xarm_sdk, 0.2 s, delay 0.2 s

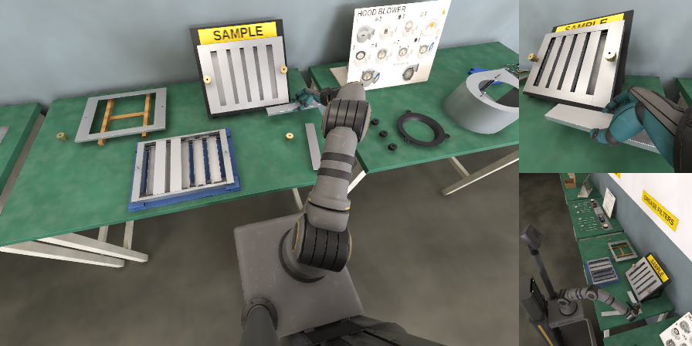R 593 -130 51, -2 77 -64, 100 2 0, 19, tips 13 17 104, 13 61 105, 6 37 56. Base. Camera 5 144 602, 49 -11 -87, -22 -98 0
arm.set_servo_cartesian([592.5, -130.1, 50.8, -179.6, -50.4, 90.7])
arm.set_gripper_position(200)
arm.move_thumb(12.5, 17.3, 104.1)
arm.move_index(12.6, 60.8, 105.2)
arm.move_middle(5.7, 36.9, 55.8)
base.move(0.0, 0.0, 0.0)

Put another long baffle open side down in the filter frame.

arm.set_servo_cartesian([592.3, -129.9, 83.2, -179.6, -50.4, 90.7])
arm.set_gripper_position(46)
arm.move_thumb(13.6, 29.1, 101.8)
arm.move_index(14.0, 49.0, 102.9)
arm.move_middle(5.7, 36.9, 53.8)
